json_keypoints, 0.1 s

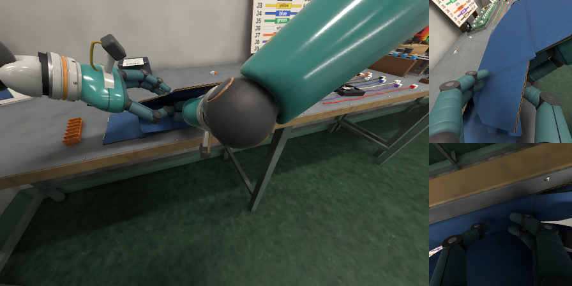R 508 90 835, 79 41 -46, -35 91 21, 30, tips 0 -25 146, 12 24 147, -12 21 146. L 483 151 875, 66 -56 -49, -75 -51 -42, 40, tips 0 25 144, 12 -28 147, -12 -36 147. Base. Head 6 42. Camera 189 9 1022, 74 8 -67, 10 -99 0
{"right": {"points": [413.8, 41.8, 890.4, 517.1, 67.4, 829.5, 499.7, 113.4, 840.0], "thumb": [0.0, -25.0, 145.7], "index": [11.5, 23.9, 146.7], "middle": [-11.5, 20.8, 146.1]}, "left": {"points": [402.9, 218.3, 934.6, 460.1, 135.4, 862.8, 505.2, 166.3, 888.2], "thumb": [0.0, 25.3, 144.4], "index": [11.5, -27.8, 146.6], "middle": [-11.5, -36.4, 147.0]}, "base": [0.0, 0.0, 0.000], "head": [0.104, 0.734]}

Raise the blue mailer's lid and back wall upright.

{"right": {"points": [415.7, 42.9, 885.5, 518.3, 68.4, 823.4, 501.2, 113.9, 833.9], "thumb": [0.0, -26.2, 145.7], "index": [11.5, 17.2, 145.3], "middle": [-11.5, 22.7, 146.5]}, "left": {"points": [402.7, 217.2, 930.7, 459.6, 134.3, 859.0, 503.9, 164.3, 883.7], "thumb": [0.0, 30.2, 145.8], "index": [11.5, -28.2, 146.7], "middle": [-11.5, -23.4, 145.4]}, "head": [0.104, 0.732]}
